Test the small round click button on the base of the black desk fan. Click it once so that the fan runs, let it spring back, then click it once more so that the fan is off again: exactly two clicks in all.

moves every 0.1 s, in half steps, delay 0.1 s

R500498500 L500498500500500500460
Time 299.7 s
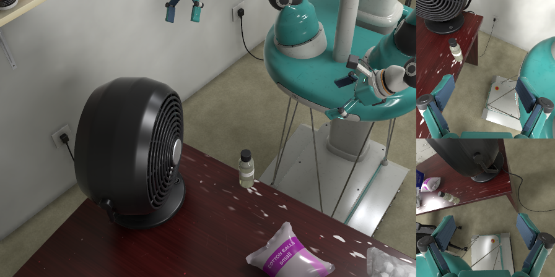C549 R462750575481567428427540556096e528665613 L557756496428563530535495594096e637670515

L489504495499500502460
L469514485501500503460
L447526471500500504460
L430534460499500508460
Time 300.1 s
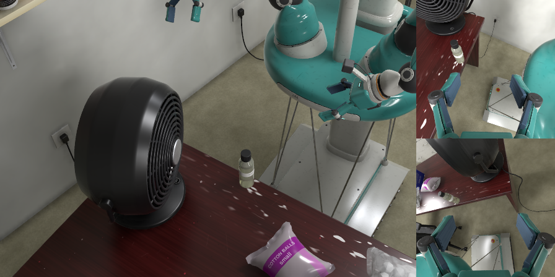C549 R462750575481567428427540556096e528665613 L553758494427562530535495594074e634671511

L421538456501500509460
L420538453501500509460
L420538453500500511462
L419538455500500511500
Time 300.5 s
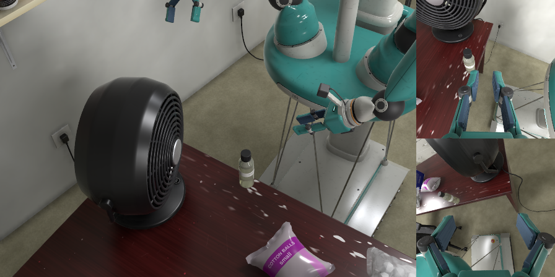C549 R462750575481567428427540556096e528665613 L533768483424556531536497593009e617681491

L418540457501500509500
L418540459502502510500
L418542463502502512500
L416544467502502512500
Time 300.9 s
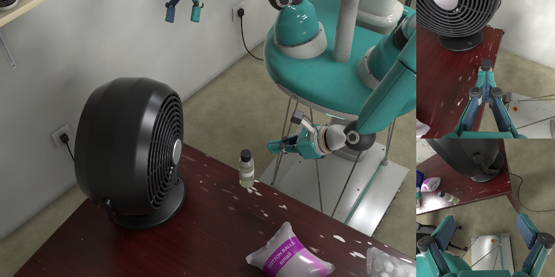C549 R462750574481567428427540556096e528665613 L515778474421550534538498592000e601694479

L416546473502502512500
L415548479502502510500
L416550488502504510500
L416552497502504512500
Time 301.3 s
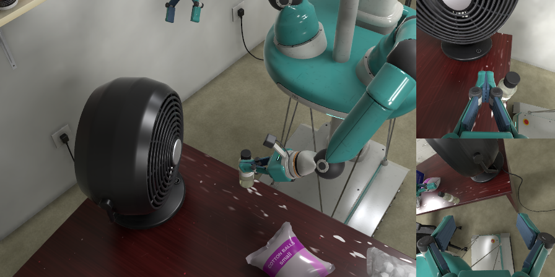C549 R462750574481567428427540556096e528665613 L499788470419545537541499591000e590706474

L418554504502504510500
L420556514502504510500
L429552520502504510500
L439546522503502508500
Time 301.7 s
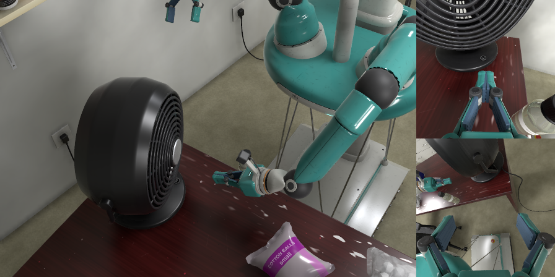C549 R462750574481567428427540556096e528665613 L482800472418538541545500589000e575725473

L453534519502502505500
L467524516500502504500
L482512512
L493504506501500503500
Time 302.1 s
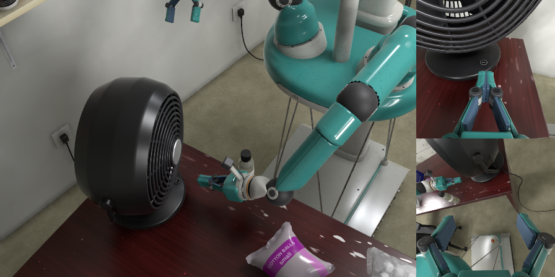C549 R462750574481567428427540556096e528665613 L472808475417535544547500588000e567738476

hold
hold
hold
hold
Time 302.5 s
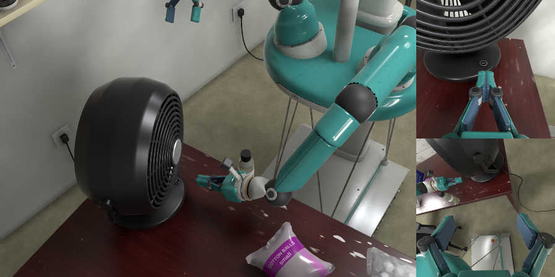C549 R462750574481567428427540556096e528665613 L472808476417534544547500588000e566739476

hold
L502494501
hold
hold
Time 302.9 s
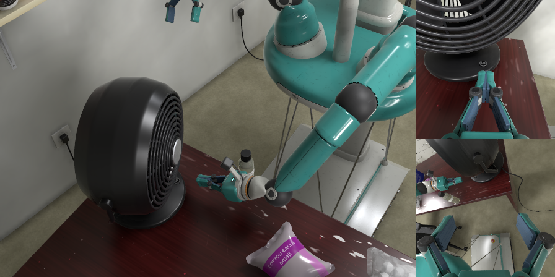C549 R462750574481567428427540556096e528665613 L472808476417534544547500588000e566739476

L495500502
L471508512
L448518521
L438522528
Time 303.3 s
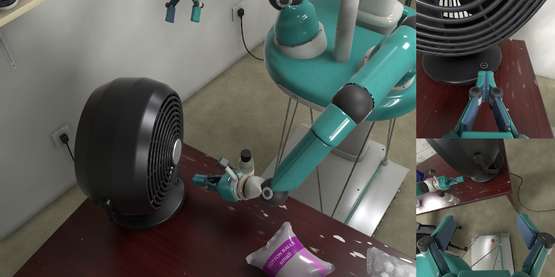C549 R462750574481567428427540556096e528665613 L468809477417534544547500588000e564741477

L440520529
L453514524
L470508515
L484504506
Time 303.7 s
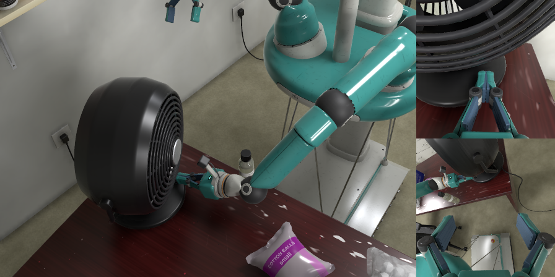C549 R462750574481567428427540556096e528665613 L456814483417534544547500588000e557752485

L494506504
L499508502
L500508500
hold
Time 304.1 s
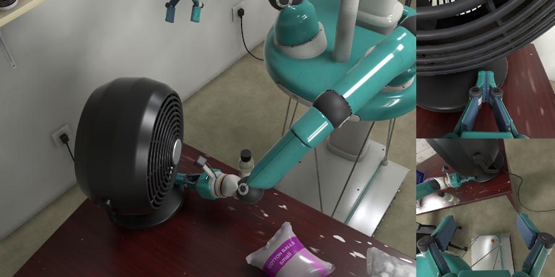C549 R462750574481567428427540556096e528665613 L455815483417534544547500588000e555755486

hold
hold
hold
L500498500
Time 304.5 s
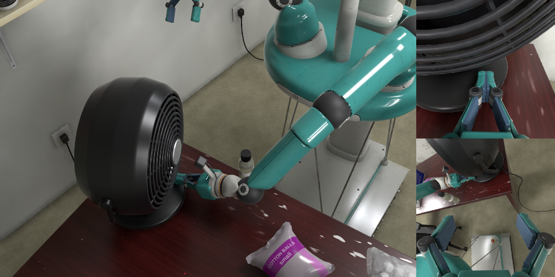C549 R462750575481567428427540556096e528665613 L455815483417533544547500588000e555755486

L500492500
L500488500
L502486501
hold
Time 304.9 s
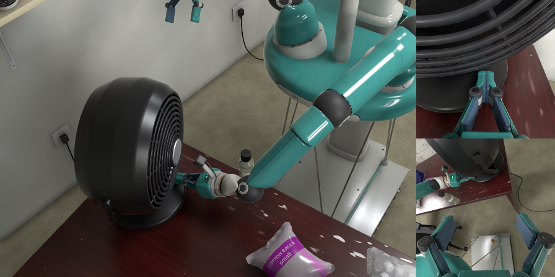C549 R462750574481567428427540556096e528665613 L455814483417534544547500588000e555754486

L500496500
L500504500
L500508500
L502510501
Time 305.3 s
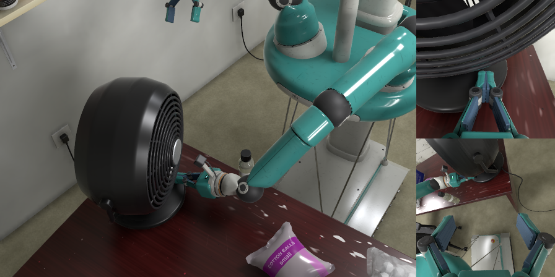C549 R462750574481567428427540556096e528665613 L455814483417534544547500588000e555753486

L502508501
hold
hold
hold
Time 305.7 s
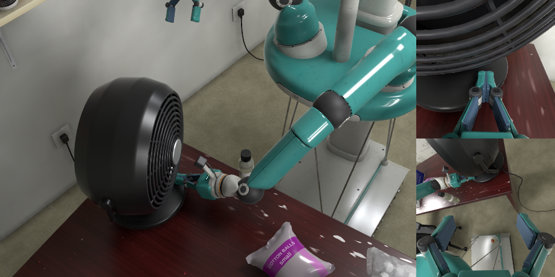C549 R462750575481567428427540556096e528665613 L455815483417533544547500588000e555755486

L500496500
L503488499
L517484492
L533484484
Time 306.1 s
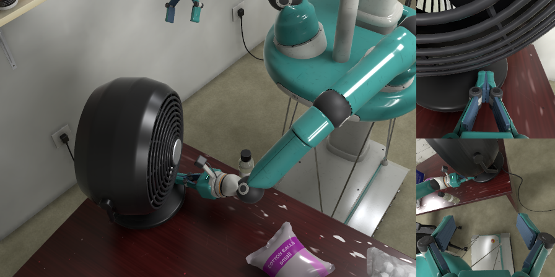C549 R462750574481567428427540556096e528665613 L456814482417534544547500588000e556752485

L550480474
L563474468500500500540
L573464457500500500540
L578456450500502500540
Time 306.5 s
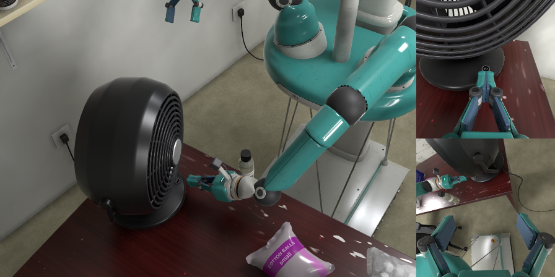C549 R462750574481567428427540556096e528665613 L467810476416534543546500589000e562744479

L577446446501502498540
L574440442501502498540
L569440445500502500540
L563446449500500500540
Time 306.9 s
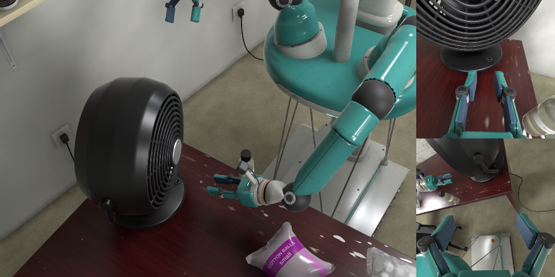C549 R462750574481567428427540556096e528665613 L483798464417534543546500589036e574732472

L550456458500500500540
L537468470500502500538
L517482485
L504492495
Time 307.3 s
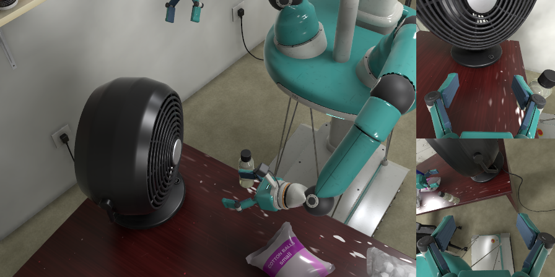C549 R462750574481567428427540556096e528665613 L493791456417534544546500589092e583726468

hold
hold
hold
hold
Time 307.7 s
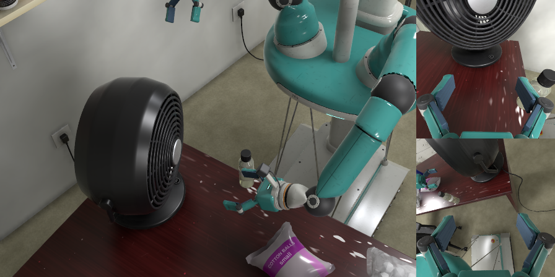C549 R462750574481567428427540556096e528665613 L493790456417534544547500588096e583725468

hold
hold
hold
hold
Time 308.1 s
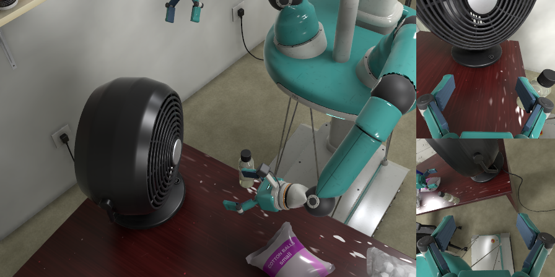C549 R462750574481567428427540556096e528665613 L493790456417534544547500588096e583725468

hold
hold
hold
hold
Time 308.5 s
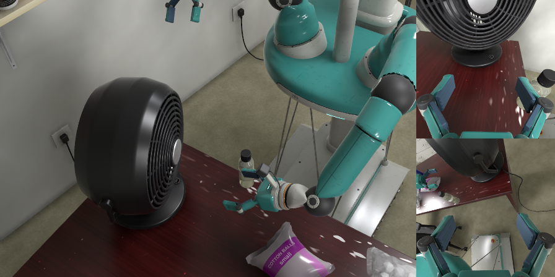C549 R462750574481567428427540556096e528665613 L493790456417534544547500588096e583725468

hold
hold
hold
hold
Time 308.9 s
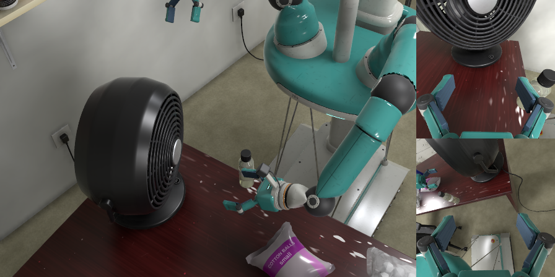C549 R462750574481567428427540556096e528665613 L493790456417534544547500588096e583725468

hold
hold
hold
hold
